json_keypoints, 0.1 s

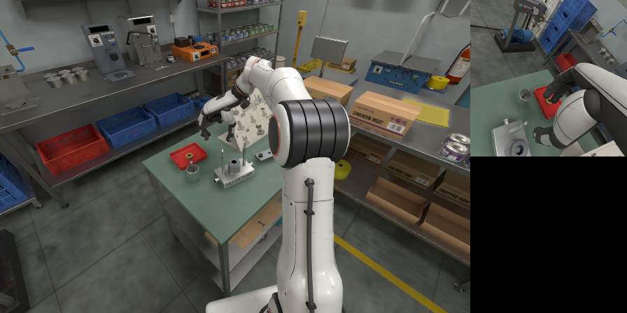R 695 58 245, 0 2 -100, 43 90 2, 69, tips 21 21 177, 34 112 179, 8 112 178, -14 57 94, -30 56 85. Base. Head -13 42. Camera 23 138 743, 72 -16 -67, -22 -98 0
{"arm": {"points": [694.4, 55.8, 364.5, 675.8, 18.0, 243.7, 713.6, 98.4, 245.4], "thumb": [21.4, 21.4, 176.8], "index": [33.6, 111.6, 178.6], "middle": [8.3, 111.6, 178.5], "ring": [-13.9, 57.4, 93.7], "little": [-30.4, 55.6, 84.6]}, "base": [0.0, 0.0, 0.000], "head": [-0.221, 0.737]}

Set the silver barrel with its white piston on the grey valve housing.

{"arm": {"points": [699.3, 109.2, 354.2, 681.1, 71.8, 233.2, 718.8, 152.1, 235.2], "thumb": [21.6, 21.0, 176.8], "index": [33.6, 111.7, 178.5], "middle": [8.3, 112.3, 178.4], "ring": [-14.0, 57.3, 93.7], "little": [-30.1, 55.7, 84.7]}, "base": [-0.2, 0.0, 0.000], "head": [-0.223, 0.736]}
